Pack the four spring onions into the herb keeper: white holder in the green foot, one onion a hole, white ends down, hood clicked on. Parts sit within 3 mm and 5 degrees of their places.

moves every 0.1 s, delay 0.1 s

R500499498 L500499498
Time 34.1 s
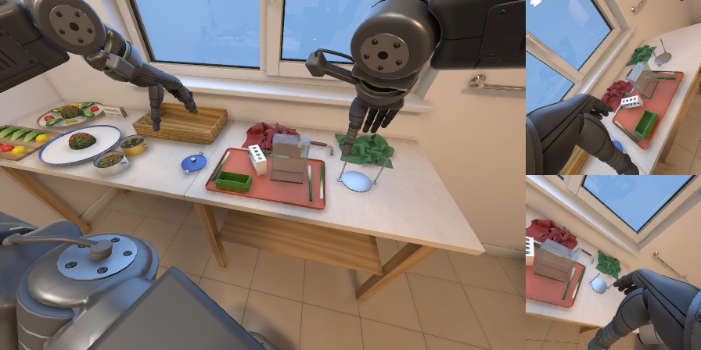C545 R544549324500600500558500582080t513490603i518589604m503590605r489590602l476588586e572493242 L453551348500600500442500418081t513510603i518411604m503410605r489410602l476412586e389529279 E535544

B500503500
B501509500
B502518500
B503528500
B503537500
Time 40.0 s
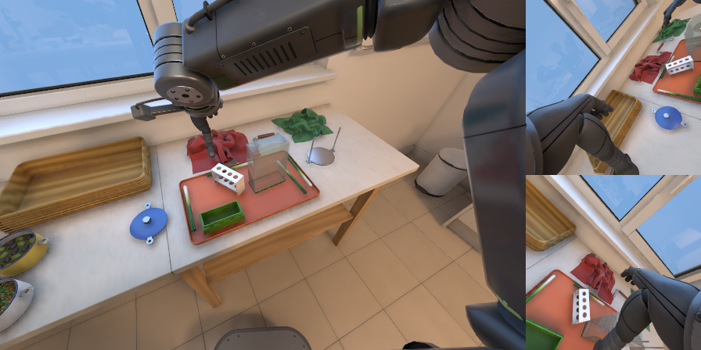C548 R471567339511599506470498595080t513469589i518610590m503611591r489611587l474606569e544501292 L390550296500600500504500400081t513510603i518411604m503410605r489410602l476412586e381528202 E497547

R499574531503466494500e514568542
R503572531503467495500e514567534
R505566528503470496500e516565527
R506557524503474497500e513558520
R506544519502481498500e509542512
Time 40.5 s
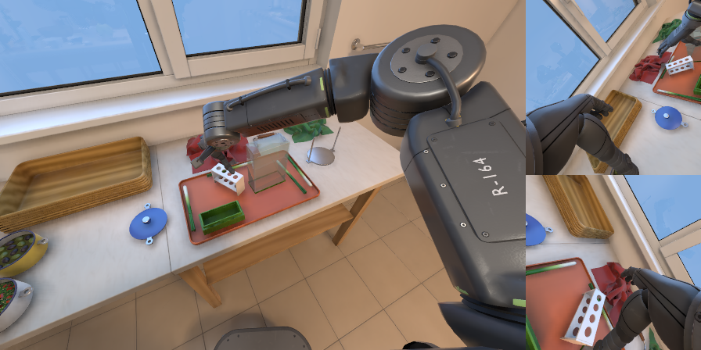C548 R470596352515598516429500570080t513469589i518610590m503611591r489611587l474606569e548526307 L390549296500600500504500400081t513510603i518411604m503410605r489410602l476412586e381528202 E497547

R505531513501487499500
R504518508
hold
hold
hold
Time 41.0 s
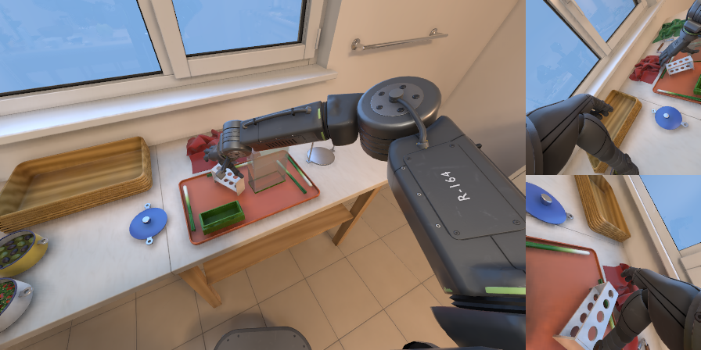C548 R471609357514597520417501556080t513469589i518610590m503611591r489611587l474606569e550538311 L390549296500600500504500400081t513510603i518411604m503410605r489410602l476412586e381528202 E497547

hold
hold
hold
R501499498
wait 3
R501506499
R500513499e500514502
R500518499e500521503
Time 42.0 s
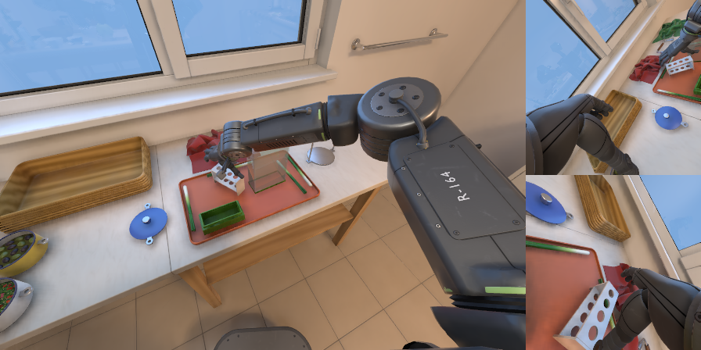C548 R471610358514597520417500556080t513469589i518610590m503611591r489611587l474606569e550538311 L390549296500600500504500400081t513510603i518411604m503410605r489410602l476412586e381528202 E497547

R500518499e500522503
R501516499
R501512499
R501508499
R501505499
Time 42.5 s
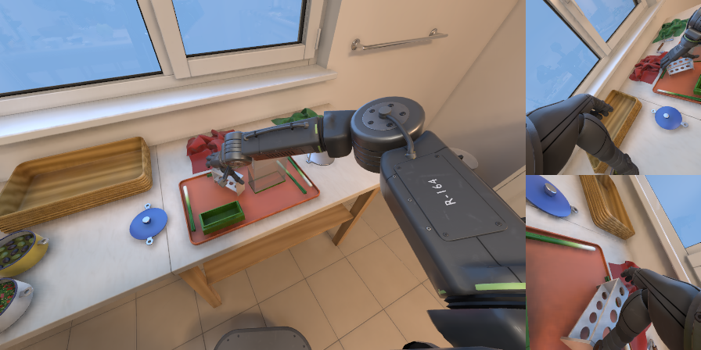C548 R471617357514597520417500556080t513469589i518610590m503611591r489611587l474606569e550546312 L390550296500600500504500400081t513510603i518411604m503410605r489410602l476412586e381528202 E497547

hold
hold
hold
Rt500505505i500494505m500494505r500494505l502495506
Rt500510509i500488509m500488509r500489509l502491510
R501500500501500501500t500511509i500487509m500487509r500488509l502490510
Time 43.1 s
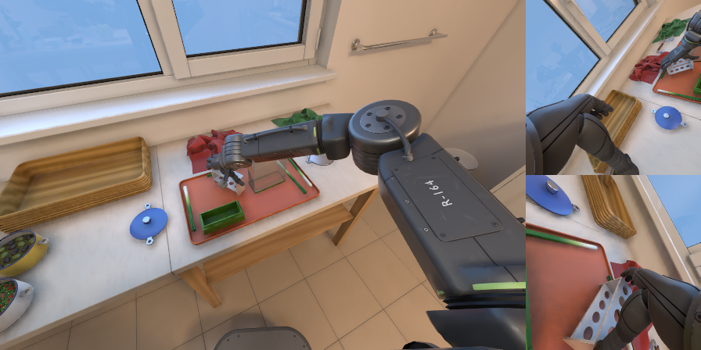C548 R471618358514597520417501556080t513469590i518609591m503609592r489610589l474604571e550547312 L390550296500600500504500400081t513510603i518411604m503410605r489410602l476412586e381528202 E497547

Rt501510506i500489507m500487508r500488508l501489509
Rt501501501i500498501m500498501r500495503l500496503
R502502499t500501499i500497501m500502498r500499500
Rt500503500i500496501r500499500
R502501499t499505502i500494504m500497501r500499500l500500501
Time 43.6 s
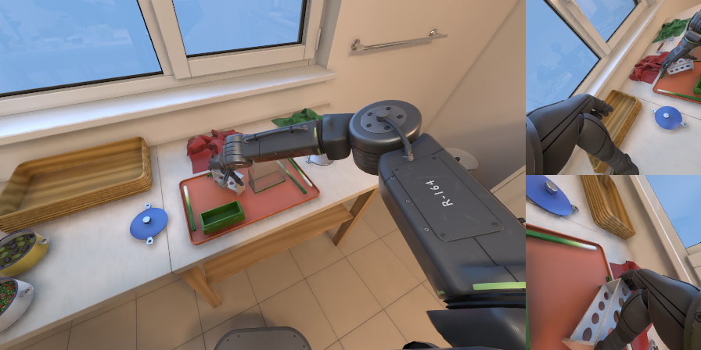C548 R471618358513597521417499556080t513473594i517602597m503599600r489598598l476593582e550547312 L390550296500600500504500400081t513510603i518411604m503410605r489410602l476412586e381528202 E497547

Rt500508505r501500500l500498502
Ri500494503
R502499499t499503502i500492504
R501496499t498501500m500497501r500498501
R501488498500496499500
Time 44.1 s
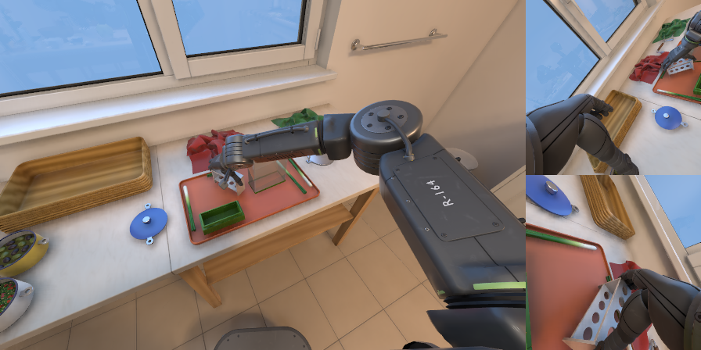C548 R471618358513597521417499556080t513478597i517602597m503599600r490600597l476591583e550547312 L390550296500600500504500400081t513510603i518411604m503410605r489410602l476412586e381528202 E497547

R501478495499489499500t498502501i500491504m500496501
R502471488499481499500
R502470480499474499500t499504502m500495501r500497501
R501473472499470500500
R500479466499468500500e520494498
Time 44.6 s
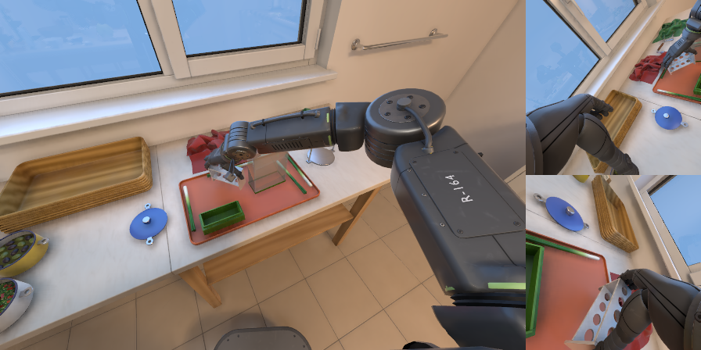C548 R471609354510597522407501537080t513480598i518601597m503599600r490599597l476591584e554542311 L390550296500600500504500400081t513510603i518411604m503410605r489410602l476412586e381528202 E497547

R499485460499467500500t497501500e517500499
R499490456499466500500e517504499
R500494452499467500500
R501496450499467501500
R504498453500470502500
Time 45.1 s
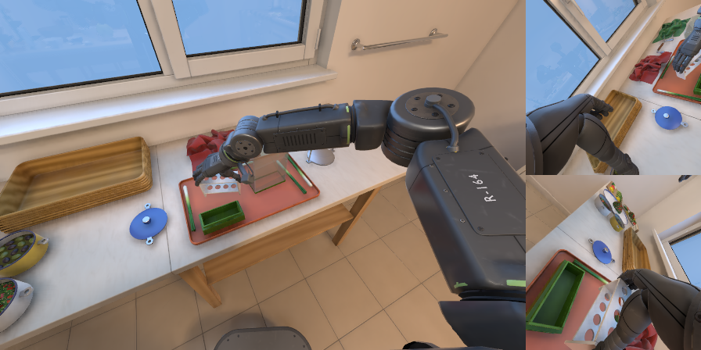C548 R470604337500597524400502491080t512480597i518601597m503599600r490599597l476591584e562541311 L390550296500600500504500400081t513510603i518411604m503410605r489410602l476412586e381528202 E497547

R505499460500474502500t498500500i500492504m501494502
R506499471500480501500
R504500482499486501500
R503500490499492501500
hold
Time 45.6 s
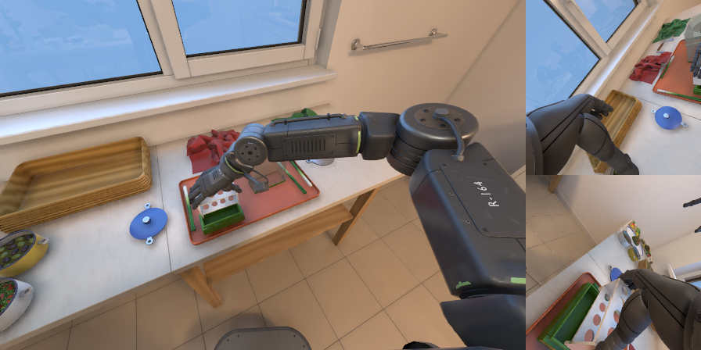C548 R471604324490597523408500461080t512479597i518600598m504598601r490599597l476591584e567547311 L390550296500600500504500400081t513510603i518411604m503410605r489410602l476412586e381528202 E497547

R502499498500498500500
hold
R501499499t498500499r500496502
hold
hold
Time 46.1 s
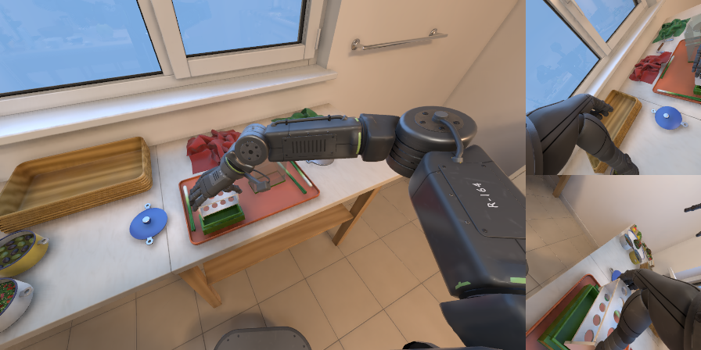C548 R471604324490597522409500459080t512478596i518600598m504598601r490598597l476591584e567548311 L390550296500600500504500400081t513510603i518411604m503410605r489410602l476412586e381528202 E497547

R501502498
R502504497501501500500
R502505495
R503505495502500500500
R502506496502500499500i500494503
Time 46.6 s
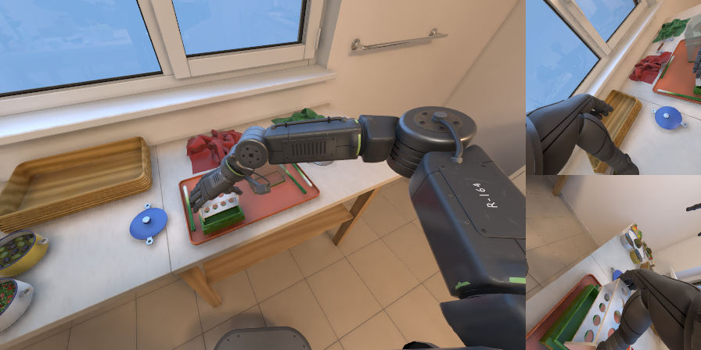C548 R471605323490597523409500459080t512478596i518600598m504598601r490598598l476591584e568548310 L390550296500600500504500400081t513510603i518411604m503410605r489410602l476412586e381528202 E497547

R502506497e499497500
R501506498
R501504499
R500503499
R499501498
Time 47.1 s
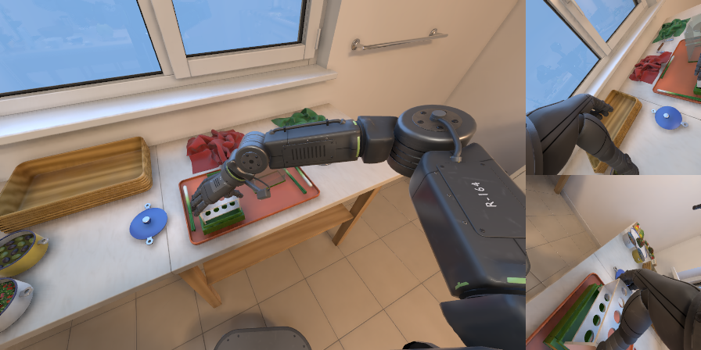C548 R472607322491597524409502459080t512478596i518600598m504598601r490598598l476591584e567548311 L390550296500600500504500400081t513510603i518411604m503410605r489410602l476412586e381528202 E497547

R499501498500500502500
R501501499499500503500
R503501499498500504500
hold
R503500500497500500500
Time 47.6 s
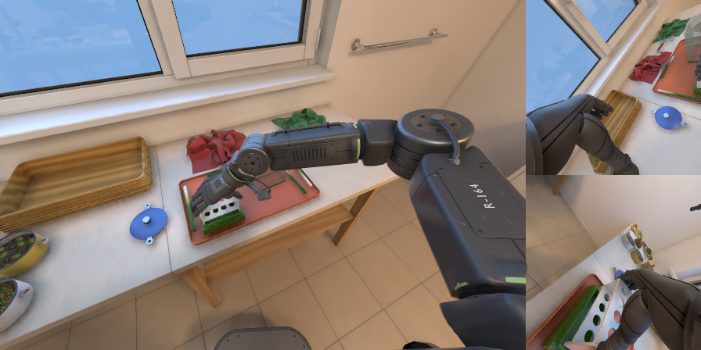C548 R472608322488597523409498459080t512478596i518600598m504598601r490598598l476591584e568549311 L390549296500600500504500400081t513510603i518411604m503410605r489410602l476412586e381528202 E497547

R501501502495500498500
R500502503493500497500
R499503503493500497500
R500504502
R500505501
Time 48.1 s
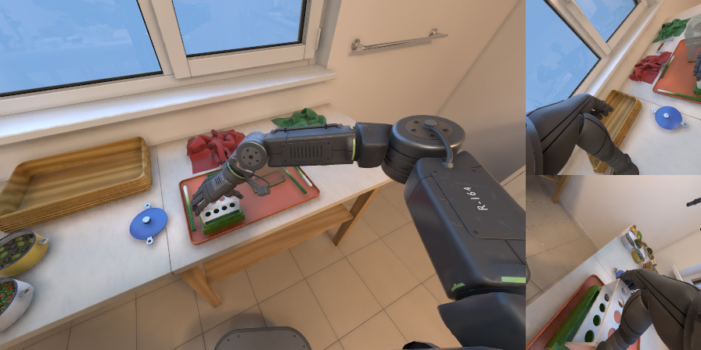C548 R472609323490598515409497459080t512478596i518600598m504598601r490598598l476591584e567552311 L390550296500600500504500400081t513510603i518411604m503410605r489410602l476412586e381528202 E497547

R501506500
R501507499t500501500i499494502r500495502
R501507499
R501507499
R501506499
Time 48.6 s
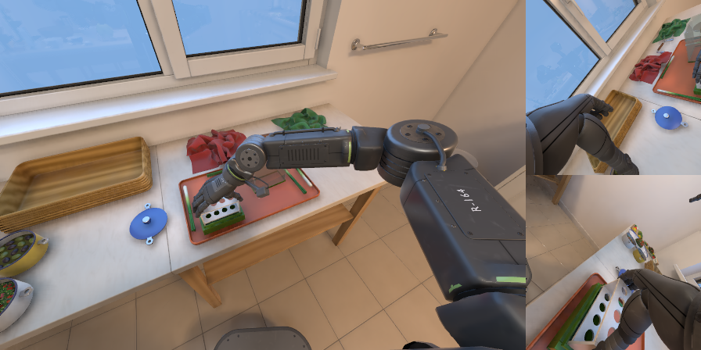C548 R471612323491599514409497459080t514479597i518600597m503598601r490598598l476591584e566554311 L390549296500600500504500400081t513510603i518411604m503410605r489410602l476412586e381528202 E497547

R501506499t497499500i500494503m500494501
R501506499
R501506499
R501506499
R501506499
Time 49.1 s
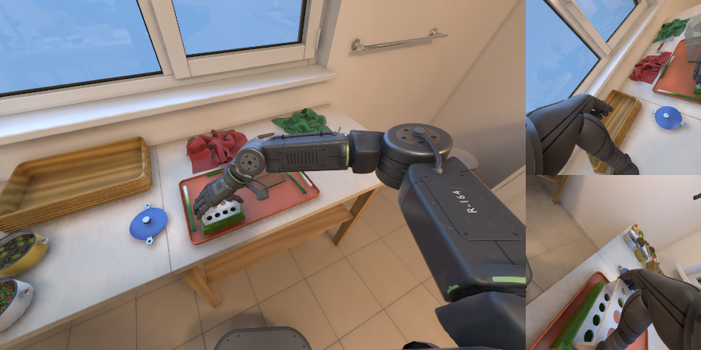C548 R471615324491599514409498459080t512477596i518600598m503598601r490598598l476591584e566556311 L390549296500600500504500400081t513510603i518411604m503410605r489410602l476412586e381528202 E497547

R501504499
R501502499500500500500
hold
hold
Rt499501500i500498501m500497501r500498501
R501499499t499500500i500500501m501500500r500500501
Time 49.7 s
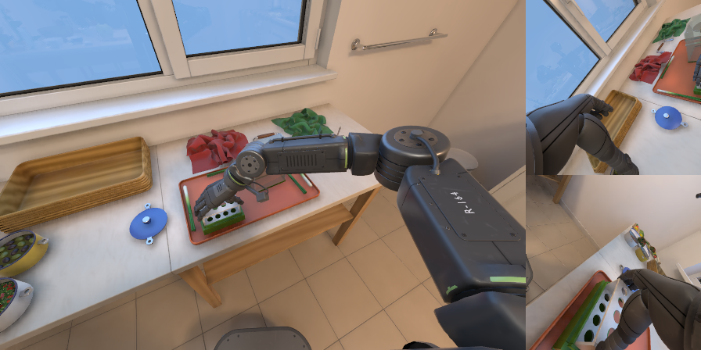C548 R471616324491599514409498459080t513477596i518600597m503598601r490598598l476591584e565557311 L390549296500600500504500400081t513510603i518411604m503410605r489410602l476412586e381528202 E497547

R501498499t500499499i500501499m500501499r500501499l500501499
R501497499t500498499i500501499m500501499r500501499l500502498e497494501
R501493499t500497498i500501498m500502498r500502498l500503497e498492501
R501488499t499497498i500502498m500502498r500502498l499505496e498492501
R501482499t500495496i500505496m500508494r500508494l500509492 Le500498501
R501478499t500497498l498512489
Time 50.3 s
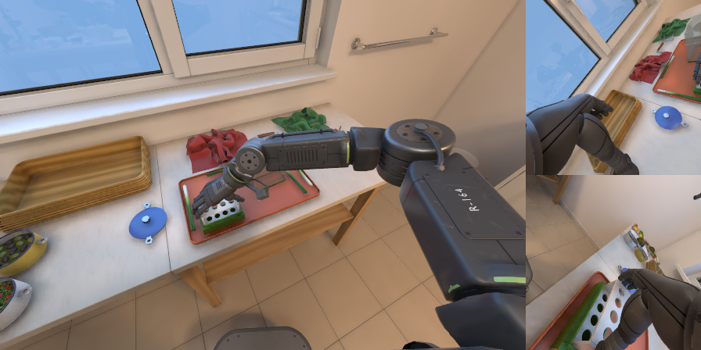C548 R471613323491599514409498459080t512473593i518603595m503601598r489602595l476593582e565554311 L390548296500600500504500400081t513510603i518411604m503410605r489410602l476412586e381528202 E497547

R501480499
R501485499
R501491499
hold
R501498499
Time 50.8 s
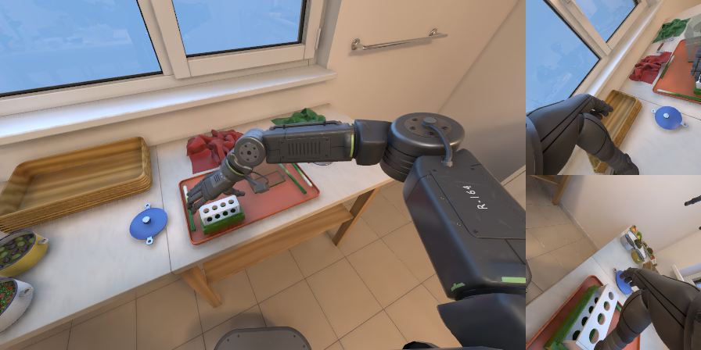C548 R471608324491599514409498459080t513471592i518607592m503608593r489608591l475604572e566551311 L390550296500600500504500400081t513510603i518411604m503410605r489410602l476412586e381528202 E497547

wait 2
Rt500501500i500499501
Rt500504503i501495504m500497502r500493503l500499502
Rt502510508i501490509m501491507r500465507l501485512
Rt501514510i502486510m502486510r501433487l505450514
Rt501514508i501486508m502485509r502439466l507434490
Rt499509504r502466461l506450465
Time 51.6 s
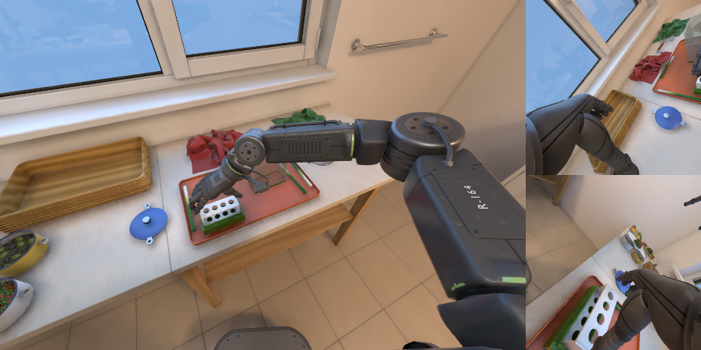C548 R471608323491599514409498459080t514480599i519599600m504600600r490568596l476582586e566551311 L390550296500600500504500400081t513510603i518411604m503410605r489410602l476412586e381528202 E497547

Rt499505502l502480467
Rl501497485
Rr500499497l501500498
R505498501t500505501i500495501m500494500r500500498l501500497
R511496506t500511501i500489501m500488500
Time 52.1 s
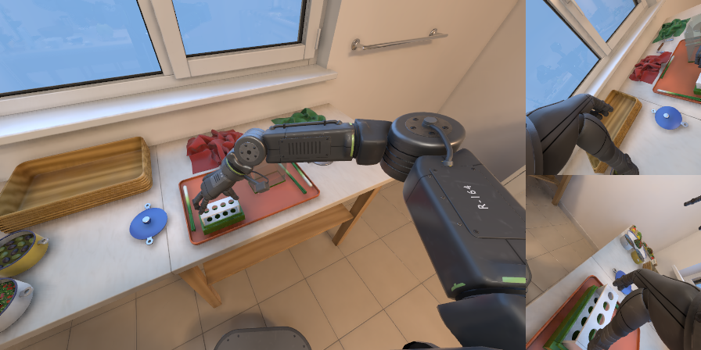C548 R471608323491599514409498459080t513489603i520589604m505590605r492534557l482532553e566551311 L390550296500600500504500400081t513510603i518411604m503410605r489410602l476412586e381528202 E497547

R525493512501500500500t500511501i500488501m500488500
R541491519502501499500t500513500i500489500m500488500
R558492524503502498500t499512500i500489500m500488500
R569495525503502498500t499512500i500490500m500488500e551498483
R575501525503501498500t500512500i500489500m500488500e550501480
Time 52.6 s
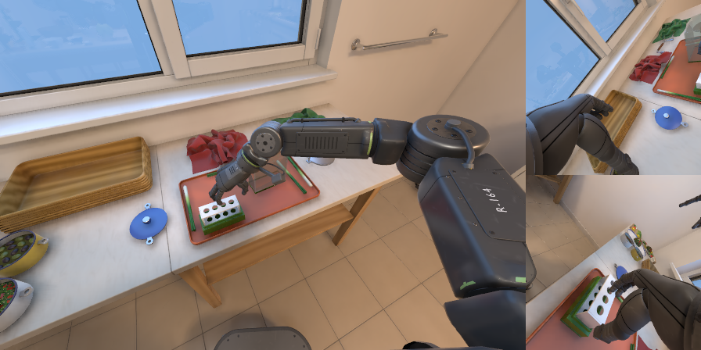C548 R483605329492598516408499460053t513506605i520572606m505572605r492534555l482532550e576551309 L390550296500600500504500400081t513510603i518411604m503410605r489410602l476412586e381528202 E497547

R576506524502501498500t500511500i500488500m500488500e548505478
R576513525501500498500t500509500i500494500m500495500e542509478
R574518527500499498500t500503500i500495500m500496500
R570523532499497498500i500498500m500499500
R563528536498496499500t501504499i500495499m500497499
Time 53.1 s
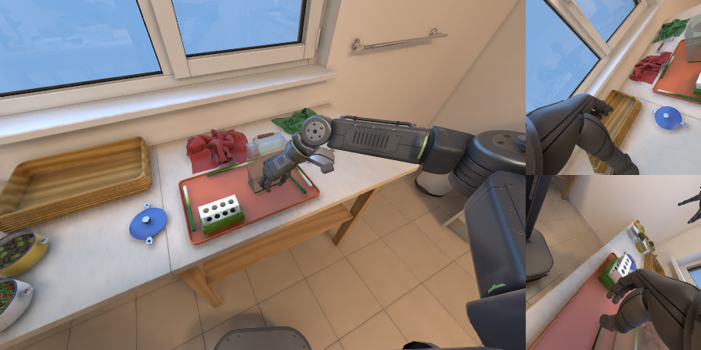C548 R513608340494598519408502461025t512521605i520558606m505558605r492534555l482532550e594553300 L390549296500600500504500400081t513510603i518411604m503410605r489410602l476412586e381528202 E497547

R552529538497495499500t500502500i500499500m500499500
R537526536496495499500t500504499i500498499m500498499
R522520529496495499500t499500500i500501500m500500501
R511513520497495500500
R504507511t500499500
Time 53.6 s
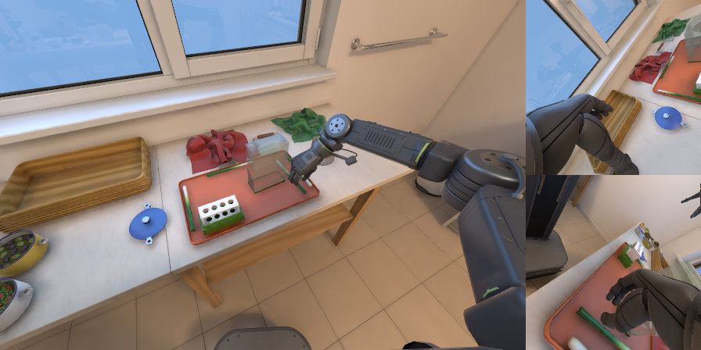C548 R533619354494599514411501455018t513524604i520555605m505555605r492534555l482532550e593561300 L390549296500600500504500400081t513510603i518411604m503410605r489410602l476412586e380528202 E497547

hold
hold
hold
hold
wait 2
R500506499
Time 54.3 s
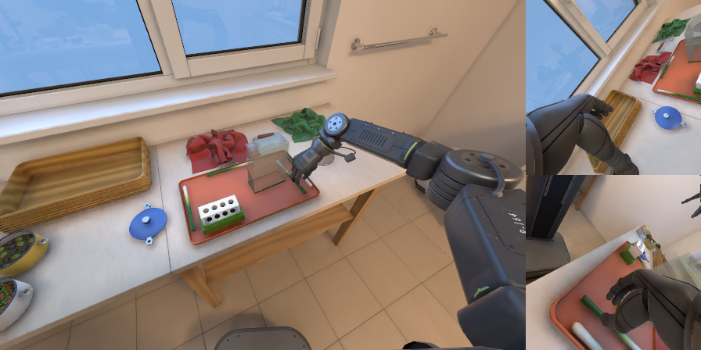C548 R534621357493599512412500452020t512523604i520556605m505556606r492534555l482532550e590563302 L390549296500600500504500400081t513510603i518411604m503410605r489410602l476412586e381528202 E497547

R500513499e495503503
R500519499
R501519499
R501516499500500500500
R501511499
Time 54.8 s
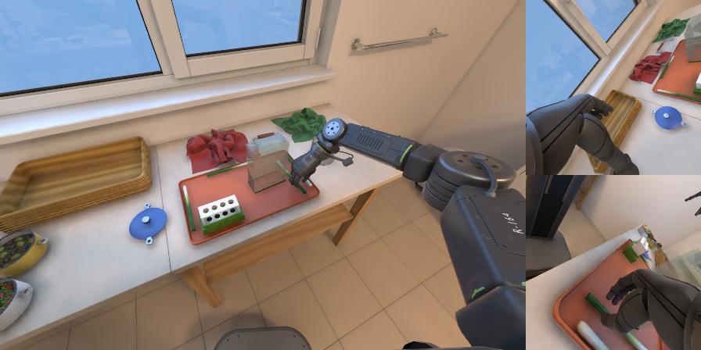C548 R534626357493599512412500452020t512523604i520556605m505556606r492534555l482532550e589564302 L390549296500600500504500400081t513510603i518411604m503410605r489410602l476412586e381528202 E497547

hold
hold
hold
Rt500502500i500498500m500496499
Rt500504500i500495500m500494499
hold
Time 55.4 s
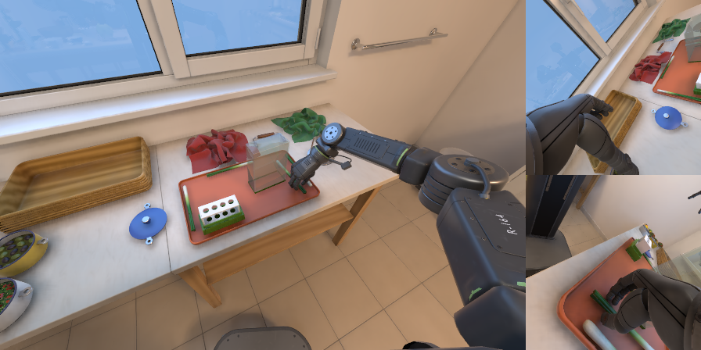C548 R534628357493599512412500452019t512523604i520555605m505555606r492534555l482532550e588566302 L390549296500600500504500400081t513510603i518411604m503410605r489410602l476412586e381528202 E497547

Rt500503500i500495500m500495500
Rt500503500i500495500m500496500
R501500499i500495500m500496500
Rt500498500m500501500
Rt500504499i500498499m500499499
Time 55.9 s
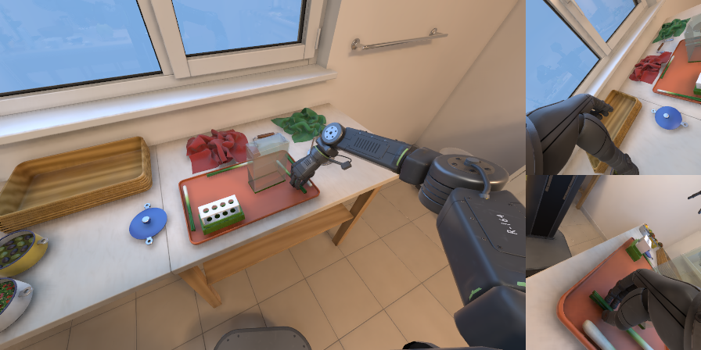C548 R534628357493599512412500452009t513527604i520549606m505548605r492534555l482532550e588566302 L390549296500600500504500400081t513510603i518411604m503410605r489410602l476412586e381528202 E497547

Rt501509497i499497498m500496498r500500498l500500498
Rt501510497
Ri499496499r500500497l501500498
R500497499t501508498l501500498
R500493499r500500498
